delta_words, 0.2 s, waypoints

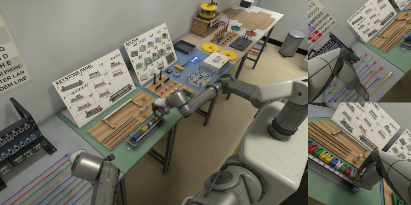R 64 931 823, 0 100 1, -76 -1 64, 10, tips 15 31 134, 17 67 136, 7 48 68, -11 46 60. L -235 803 407, 1 100 0, 62 0 -78, 104, tips 9 10 133, 25 -112 135, 6 -113 135, -11 -113 131. Base. Camera 995, 3 71 71, 100 -5 0

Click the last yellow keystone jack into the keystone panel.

R up 25 tipaway 0 open 9t499494499i499509499m500498503r500498505 L right 0t500500500i500500500m500500500 B500500500
